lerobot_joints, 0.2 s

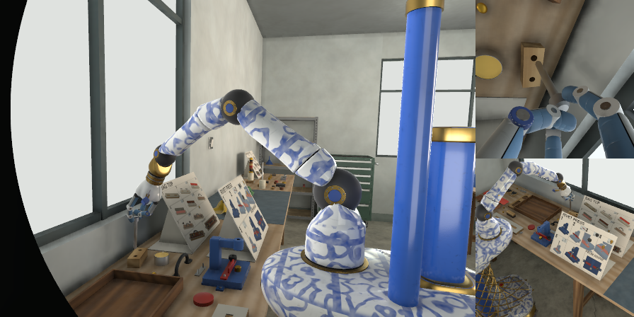R joints 8 46 -11 78 22 32 -24, 709 -145 176, 44 -4 -90, 89 -9 44, 19, tips 0 16 126, 18 8 150, -15 7 150. Torso joints 583. Base. Camera 103 764 485, 26 -96 -9, -96 -27 2
{"j1.pos": 7.7, "j2.pos": 46.3, "j3.pos": -10.5, "j4.pos": 78.0, "j5.pos": 21.9, "j6.pos": 31.8, "j7.pos": -23.8, "grip.pos": 13, "thumb_x.pos": 0.0, "thumb_y.pos": 16.3, "thumb_z.pos": 126.0, "index_x.pos": 18.0, "index_y.pos": 7.9, "index_z.pos": 149.9, "middle_x.pos": -15.3, "middle_y.pos": 6.5, "middle_z.pos": 149.5, "t1.pos": 583.5, "forward.pos": 0.0, "left.pos": 0.0, "turn_left.pos": 0.0}

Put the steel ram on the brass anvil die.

{"j1.pos": 8.2, "j2.pos": 44.5, "j3.pos": -10.0, "j4.pos": 80.7, "j5.pos": 21.7, "j6.pos": 31.0, "j7.pos": -25.3, "grip.pos": 3, "thumb_x.pos": 0.0, "thumb_y.pos": 16.4, "thumb_z.pos": 125.3, "index_x.pos": 8.1, "index_y.pos": 6.4, "index_z.pos": 146.5, "middle_x.pos": -6.3, "middle_y.pos": 5.3, "middle_z.pos": 146.5, "t1.pos": 583.6, "forward.pos": 0.1, "left.pos": 0.1, "turn_left.pos": 0.0}
